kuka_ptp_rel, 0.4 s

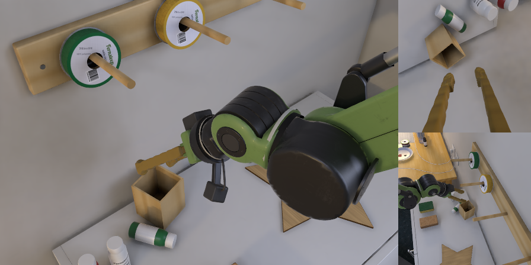R joints -58 22 142 1 47 21, 438 634 191, 34 59 -74, -64 72 27, 42. Torso joints 255. Camera -30 502 732, 71 9 -70, 11 -99 -1

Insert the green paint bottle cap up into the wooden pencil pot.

PTP_REL {A1 -0.05, A2 -0.38, A3 0.75, A4 0.02, A5 1.86, A6 15.87}
